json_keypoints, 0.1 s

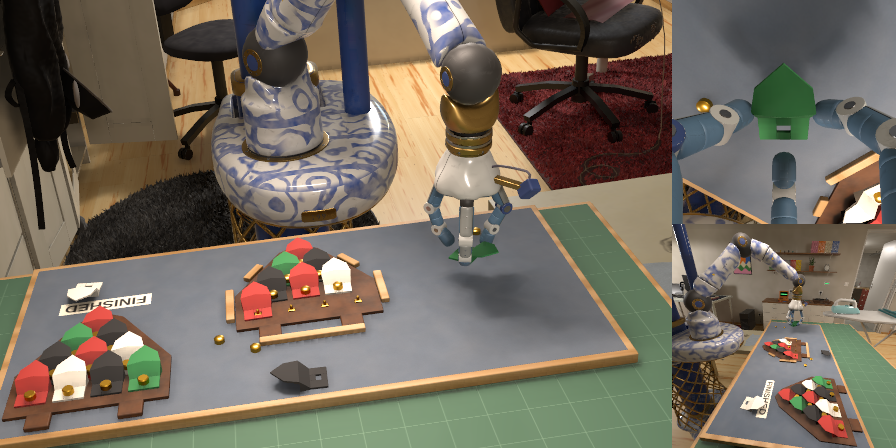R 512 218 76, -6 -2 -100, 26 -97 0, 43, tips 0 -32 146, 27 15 147, -22 13 145. Base. Camera 1541 -43 707, -87 7 -49, 12 99 -8
{"arm": {"points": [519.7, 220.2, 196.0, 504.3, 248.3, 76.2, 520.5, 187.6, 76.3], "thumb": [0.0, -31.6, 146.4], "index": [26.6, 15.5, 146.7], "middle": [-22.4, 13.1, 145.4]}, "base": [0.0, 0.0, 0.000]}

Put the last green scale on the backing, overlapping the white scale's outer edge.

{"arm": {"points": [519.4, 191.3, 199.8, 496.0, 212.4, 80.1, 534.8, 165.8, 79.7], "thumb": [0.0, -29.7, 146.0], "index": [24.6, 12.9, 146.1], "middle": [-24.9, 14.1, 146.4]}, "base": [-0.1, 0.0, 0.000]}
